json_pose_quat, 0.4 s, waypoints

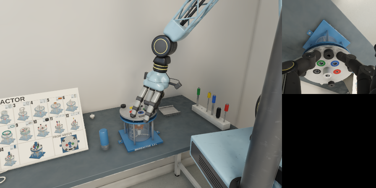R 408 308 189, 8 17 -98, -74 67 6, 36, tips 0 -31 175, 30 108 169, 0 28 178, -30 108 169. Base. Camera -278 473 535, 92 -15 -37, -18 -98 -4
{"arm": {"position": [0.408, 0.308, 0.189], "rotation": [0.070, -0.404, 0.910, 0.063], "gripper": 0.036, "thumb": [0.000, -0.031, 0.175], "index": [0.030, 0.108, 0.169], "middle": [0.000, 0.028, 0.178], "ring": [-0.030, 0.108, 0.169]}, "base": [0.000, 0.000, 0.000]}

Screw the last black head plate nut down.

{"arm": {"position": [0.407, 0.308, 0.190], "rotation": [0.055, -0.403, 0.911, 0.065], "gripper": 0.037, "thumb": [0.000, -0.032, 0.175], "index": [0.030, 0.124, 0.158], "middle": [0.000, 0.029, 0.178], "ring": [-0.030, 0.123, 0.158]}}
